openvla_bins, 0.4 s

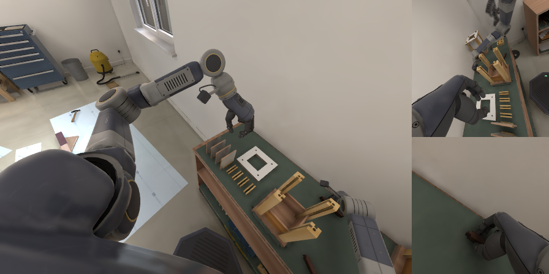R 595 320 666, -1 65 76, 85 -39 34, 12, tips 15 33 124, 24 60 125, 6 60 125, -10 40 64, -22 40 58. L 110 -19 495, 0 65 76, -89 -34 29, 20, tips 15 -29 124, 23 -64 125, 6 -64 125, -10 -41 66, -22 -39 60. Base. Camera 752, 0 -65 -76

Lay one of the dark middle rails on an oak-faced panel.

121 106 102 128 121 120 0 128 128 128 128 126 128 128 127 128 128 128 126 128 128 126 128 128 128 128 128 128 53 128 128 128 128 128 128 128 128 128 128 128 128 128 128 128 128 128 128
